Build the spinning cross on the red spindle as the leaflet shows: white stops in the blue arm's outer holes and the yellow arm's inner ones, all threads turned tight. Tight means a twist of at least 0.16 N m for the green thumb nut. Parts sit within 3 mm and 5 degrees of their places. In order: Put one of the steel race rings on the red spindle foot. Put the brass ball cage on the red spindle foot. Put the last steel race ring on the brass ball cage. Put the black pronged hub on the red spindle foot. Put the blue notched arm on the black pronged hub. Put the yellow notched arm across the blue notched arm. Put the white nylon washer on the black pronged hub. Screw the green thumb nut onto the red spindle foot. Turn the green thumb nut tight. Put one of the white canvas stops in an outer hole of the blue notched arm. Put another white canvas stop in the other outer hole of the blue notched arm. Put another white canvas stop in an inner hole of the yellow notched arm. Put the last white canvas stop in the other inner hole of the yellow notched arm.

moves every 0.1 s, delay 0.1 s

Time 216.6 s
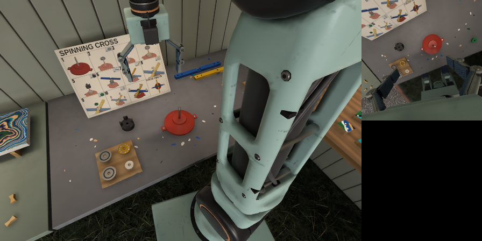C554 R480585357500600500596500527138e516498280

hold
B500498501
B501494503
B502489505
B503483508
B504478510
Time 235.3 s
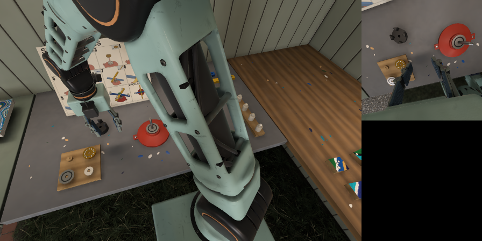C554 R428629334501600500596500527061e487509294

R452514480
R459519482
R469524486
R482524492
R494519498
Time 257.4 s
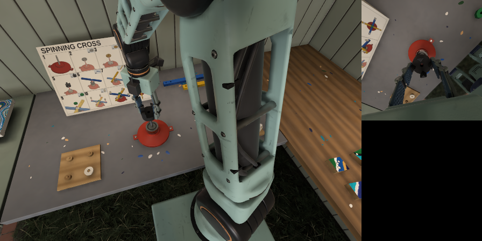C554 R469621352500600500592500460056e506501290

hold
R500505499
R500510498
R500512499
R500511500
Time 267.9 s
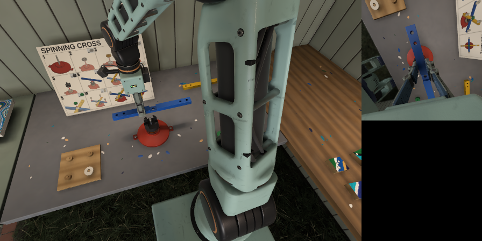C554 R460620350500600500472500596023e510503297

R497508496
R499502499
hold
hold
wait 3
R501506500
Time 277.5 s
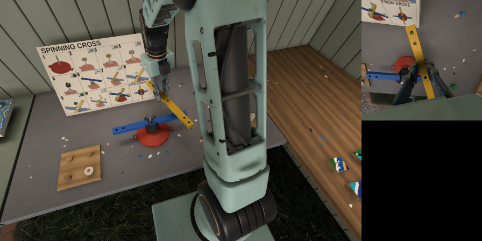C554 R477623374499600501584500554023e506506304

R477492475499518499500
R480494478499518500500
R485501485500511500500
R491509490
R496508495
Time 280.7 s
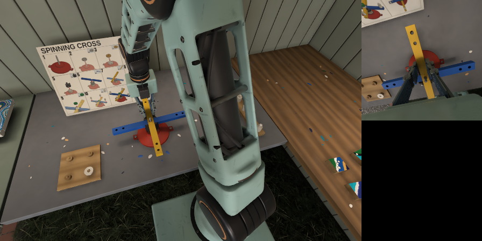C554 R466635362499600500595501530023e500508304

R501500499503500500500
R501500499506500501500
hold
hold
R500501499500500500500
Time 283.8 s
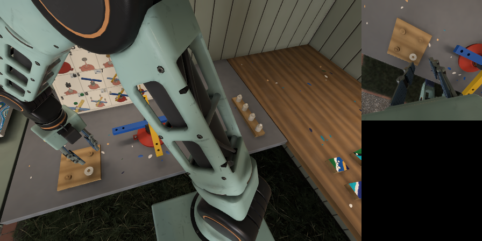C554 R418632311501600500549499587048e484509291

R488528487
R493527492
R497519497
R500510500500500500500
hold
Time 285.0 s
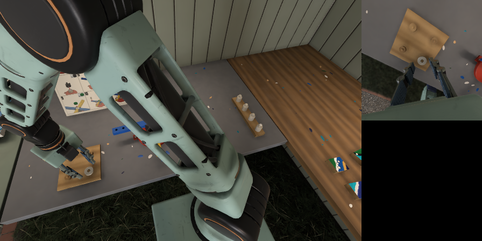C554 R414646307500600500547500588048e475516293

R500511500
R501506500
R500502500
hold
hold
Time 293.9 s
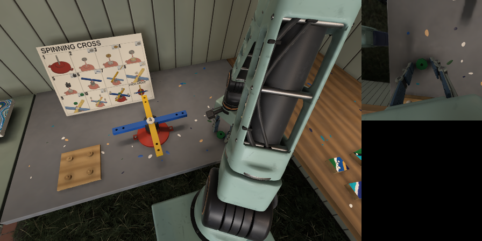C554 R543653348500600500436500577054e534507308

R500500500500500500469
hold
hold
hold
hold
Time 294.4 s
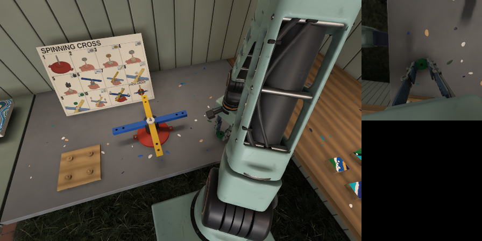C554 R543653348500600500436500577032e534507308

hold
hold
hold
R500490500
R500480500
R497469500
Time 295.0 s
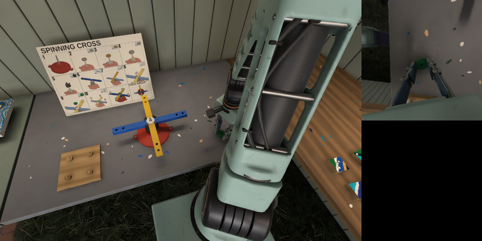C554 R543649348500600500436500577032e533505304

R493464501500499500500
R488470501500495500500
R482481501500490500500
R474487502499487500500
R466489502499484501500
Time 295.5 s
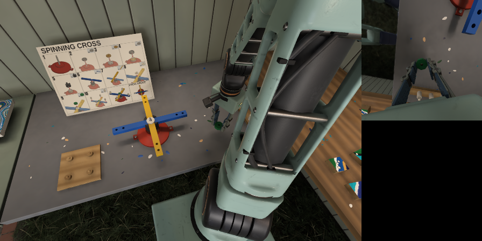C554 R534635348501600500427501568032e528500291

R462490502500482501500
R461491502500482501500
R461490502500482500500
R461490502500483501500
R461490502500483501500
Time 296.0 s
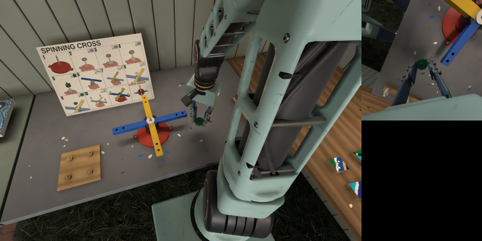C554 R513630349501600500408501540032e524499288

R461490502500482501500
R461490502500483501500
R460490502500483501500
R461490501499482501500
R462490502500482501500
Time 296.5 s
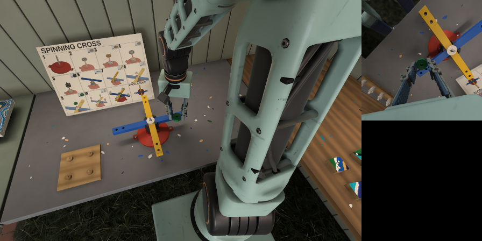C554 R492624350501600500400501507032e520499289

R461490503500483501500
R462491502500483500500
R466492502500483500500
R471494501500484501500
R481502501500491501500
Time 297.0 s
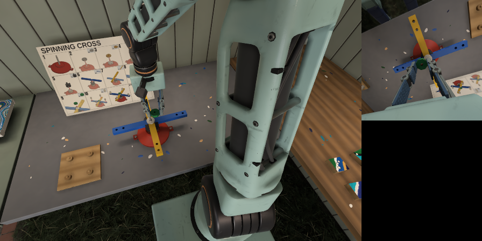C554 R473620351501600500403501475032e516501294

R488509501
R494508500
R499503500
hold
hold
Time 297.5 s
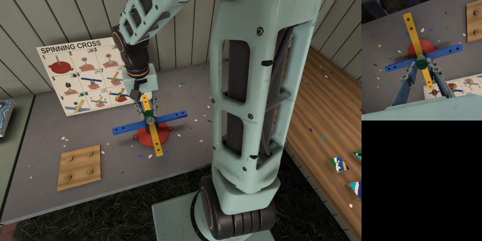C554 R469622351500600500404500473032e515502297

hold
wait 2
R500504500
R501508500
R501508500
R500506500
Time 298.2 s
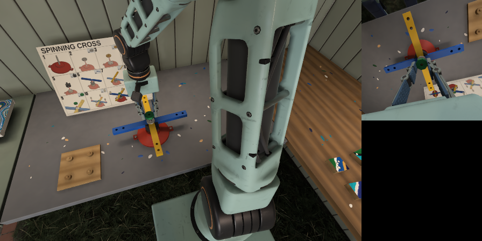C554 R470625351500600500404500473032e515502298

R500505500
R500505500
R500506500
R500506499
hold
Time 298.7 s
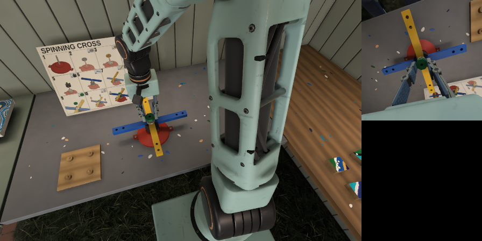C554 R470628351500600500404500473032e514503300

hold
R500501500500521500500
R500501500500543500500
R500501500500551500500
R500501500500553500500
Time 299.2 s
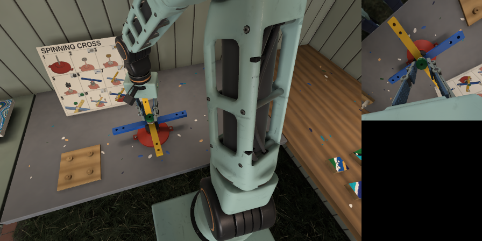C554 R470628351500600500403500523032e513503299

R500501500500554499500
R500501500500553499500
R501501500500553500500
R501501500499553500500
R500501500499553499500
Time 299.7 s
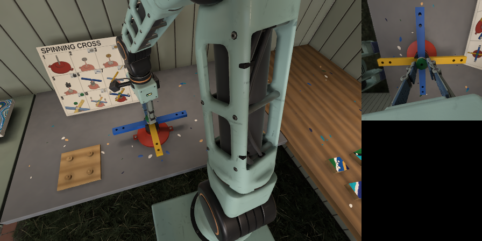C554 R470628351500600500466500594032e510503297

R500501500499553499500
R501501500499552499500
R501501500499552499500
R501501500499552500500
R501502500499553500500
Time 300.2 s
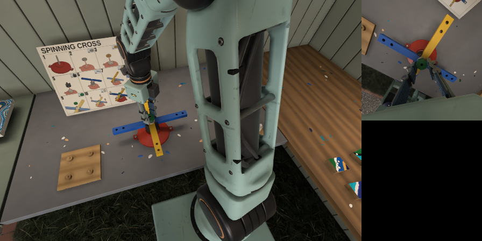C554 R470628351499600501561500580032e507502295

R501502500499552499500
R501502500499552500500
R501502500499552500500
R501501500499553500500
R501501500499552500500
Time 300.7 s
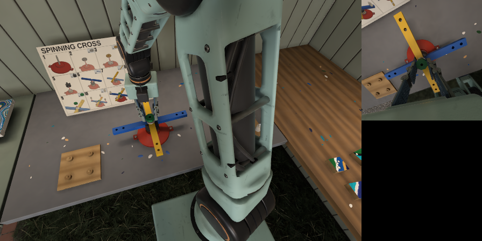C554 R470628351500600501598500483032e504502293

R501501501499552500500
R501501501500552500500
R501501501500552500500
R501501501500552500500
R501501501500553500500
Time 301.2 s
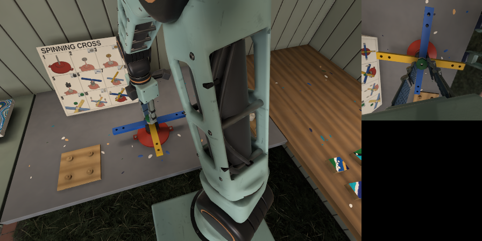C554 R469628351500600500549500413032e501503291

R501501501500553500500
R501501501500552500500
R501501501500551500500
R501501501500549499500e489502495
R501501501500531499500
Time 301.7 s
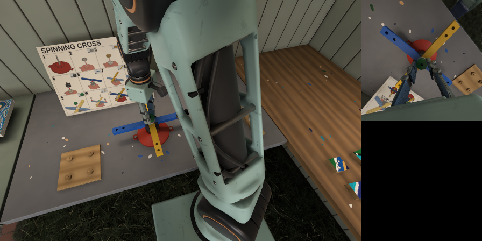C554 R469628351500600500456500410032e497503289

hold
hold
hold
R502501501500500500511
hold
R501501501
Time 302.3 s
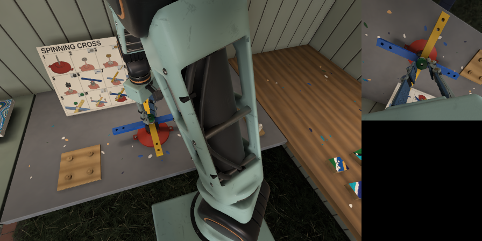C554 R470628351500600500447500415037e496504289

hold
R499500499500488500500
R499499499500467500500
R499499500500453500500
R499500500500449500500
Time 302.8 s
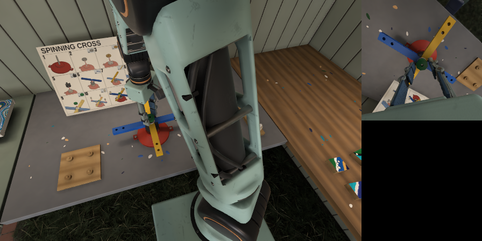C554 R470628351500600500477500403043e498503289

R500500500500448500500
R500500500500449500500
R500500500500449500500
R500500500499448500500
R500500500499449500500
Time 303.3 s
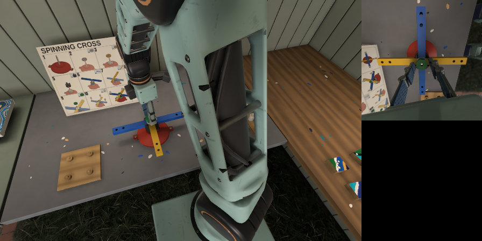C554 R469628351500600501569500427043e501503292

R500500500500449500500
R500500500500448501500
R500500500500449501500
R500500500500448500500
R500500499500449500500
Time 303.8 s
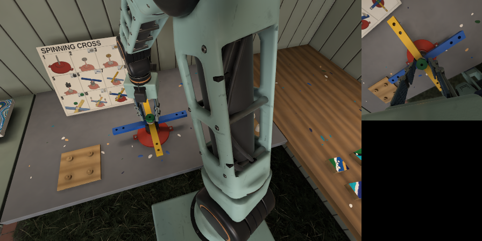C554 R469628351499600500599500516043e505503294

R500500500500448500500
R501500500500448500500
R500500500499449500500
R500500500499449500500
R500501500500449500500
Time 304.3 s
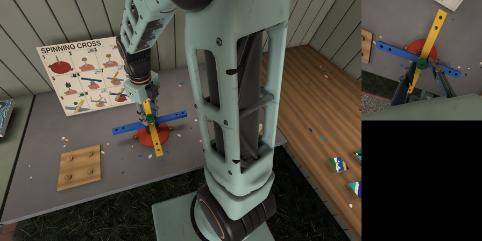C554 R470628351500600500542500591043e508503296

R500501500500447501500e502500501
R500500500500448501500
R500500500500448500500
R500500500500448500500
R500500500500449501500
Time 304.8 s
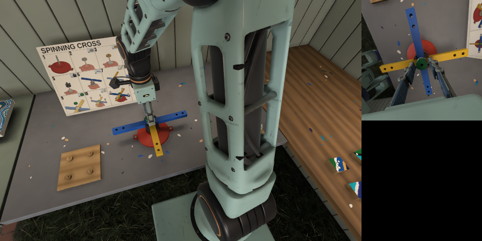C554 R470628351500600500447501585043e510503298

R500500500500449501500
R500500500500448501500
R500500500501449500500
R500500500501448500500
R500500500500460500500
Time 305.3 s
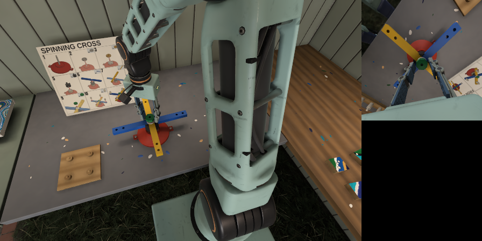C554 R470628351500600500400500503043e513503299

R500500500500481500500
hold
R500500500
R500500501499501501479
hold
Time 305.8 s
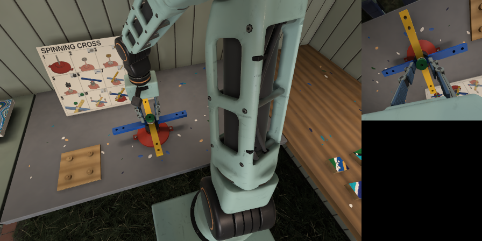C554 R470628351500600500403500476043e514503300

R500500500500500500500
hold
hold
hold
R500500499500512500500
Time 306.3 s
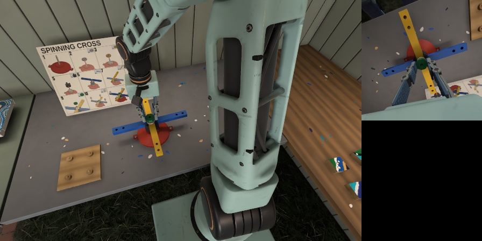C554 R470628351500600500403500477032e514503300

R500500499500533499500
R500500499500547499500
R500500499500551499500
R500500499500552499500
R500500499499551499500
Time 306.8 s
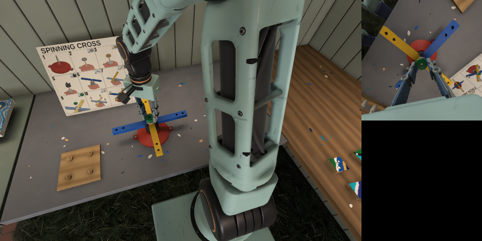C554 R470628351500600500412499547032e511503298

R500500500499551499500
R500500499499552499500
R500500500499551499500
R500500500499552499500
R500500500499552499500
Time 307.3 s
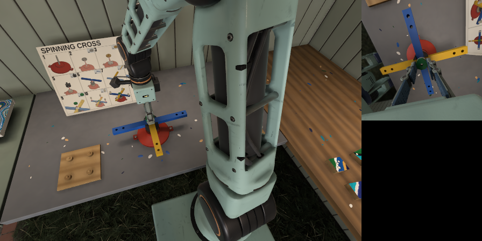C554 R470628351499600501489499599032e508503296

R500500500499551499500
R500500500499551500500
R500500500499552500500
R500500500499552500500
R500500500499552500500
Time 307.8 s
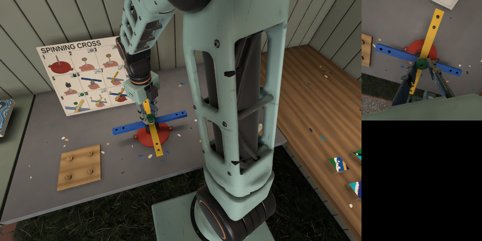C554 R470628351500600501577499564032e506502294

R500500500499552500500
R500500500499552500500
R500500500499551500500
R500500500500552500500
R500500500500553500500
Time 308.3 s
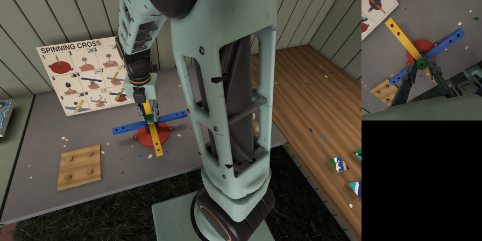C554 R469628351500600500596500472032e502503292

R500500500500552501500
R501500500500552500500
R501500500500551500500
R501500500501551500500
R501500500501553500500
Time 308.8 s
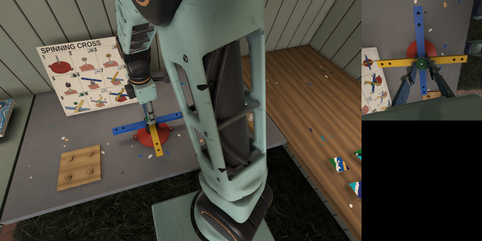C554 R469628351500600500530500405032e499503291

R501500500501552500500
R501500500501551500500
R501499500501540500500
R501499500501519499500
hold
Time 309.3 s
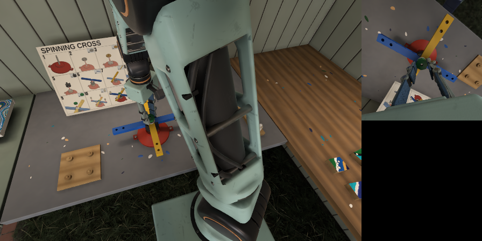C554 R469628351500600500449500414032e496504289

hold
R501499500501500500511
hold
hold
R499500500500499499500
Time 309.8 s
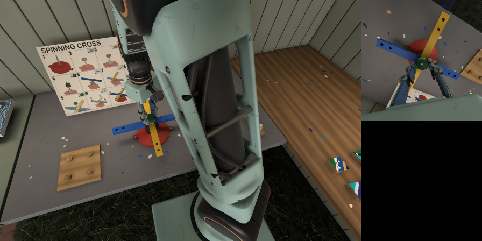C554 R470628351499600500447500415043e497503289

R499501500500496499500
R499501500500478500500
R500500500500459500500
R500500500500450500500
R500500500500448500500
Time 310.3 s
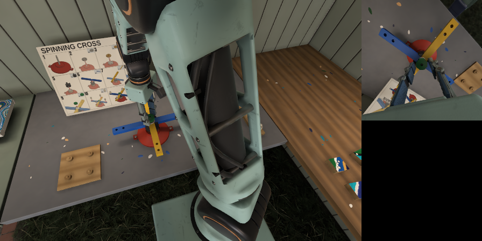C554 R469628351500600500486500401043e498503290

R500500500499448500500
R500500500499448500500
R500500500500449501500
R500500500500449501500
R501500500500447500500
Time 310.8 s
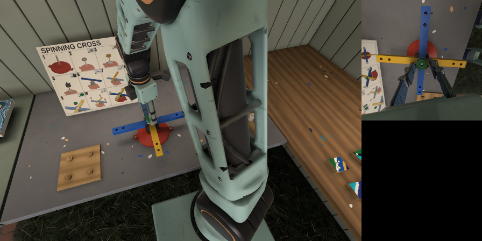C554 R469628351500600500575500434043e502503292

R500500500500448500500
R500500500500449500500e502500502
R500500500500449500500
R500500500499449500500
R500500500499448500500
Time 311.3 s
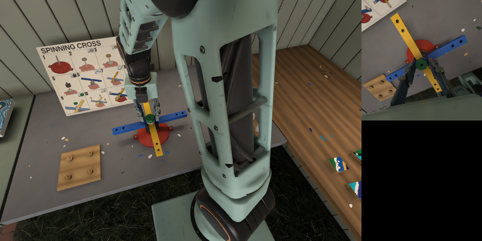C554 R469628351500600500597500526043e504503294

R500500500500448500500
R500500500500449501500
R500500500500448501500
R500500500500449500500
R500500499500448500500
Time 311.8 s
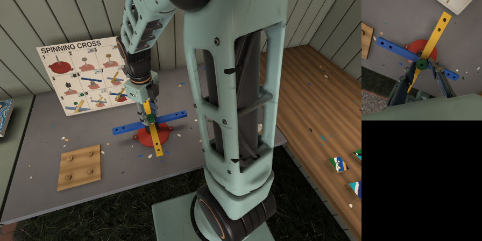C554 R469628351500600500532500595043e507503296

R500500500500448500500
R501500500500448500500
R500500500500448501500
R500500500500449501500
R500500500500448500500
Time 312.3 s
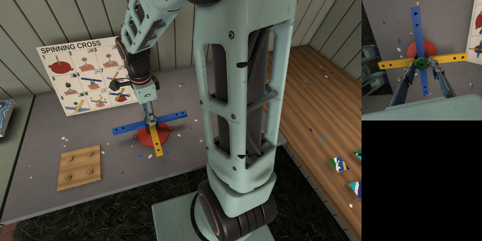C554 R470628351500600500439500579043e511503298

R500500500500448500500
R500501500500449501500
R500501500500448501500e504500502
R500500500500452500500
R500499500500470500500
